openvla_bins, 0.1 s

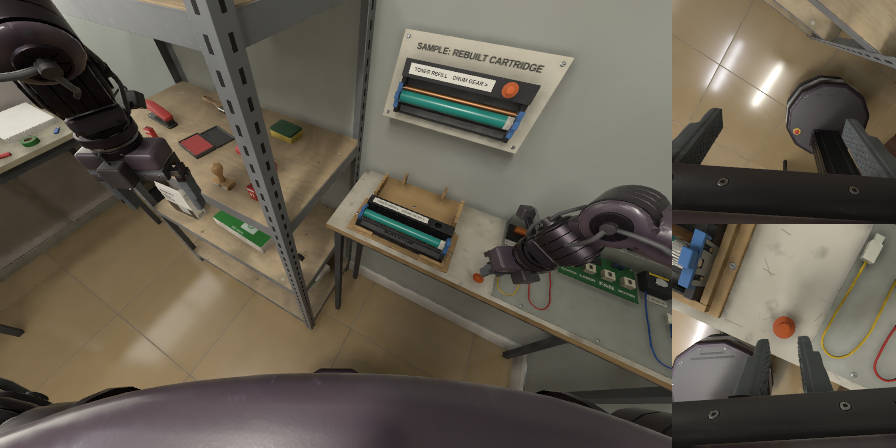R 372 114 586, 0 41 91, 100 0 0, 25. L -311 -41 450, 0 60 80, 100 1 -1, 110. Base. Camera 1450, 0 -59 -80

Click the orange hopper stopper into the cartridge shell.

128 130 131 128 128 128 57 128 128 128 128 128 128 255 128 128 128
